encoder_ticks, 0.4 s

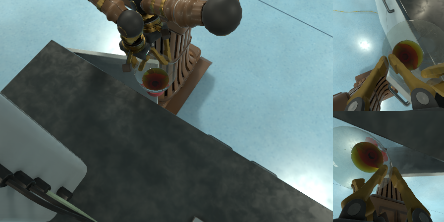R joints 112 -8 76 82 -64 -75 -101, 387 133 446, -2 5 -100, 9 -100 -5, 6. L joints 123 22 62 137 98 97 7, 316 197 441, 21 57 -79, 98 -18 13, 2. Torso joints 272. Camera 769 454 1271, -33 -17 -93, -54 84 4
3327,1956,2909,2975,1315,1200,897,6,3445,2300,2757,3606,3162,3152,2132,2,272

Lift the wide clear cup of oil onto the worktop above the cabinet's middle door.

3379,1959,2948,2874,1367,1108,870,0,3573,2325,2768,3542,3225,3157,1951,0,271
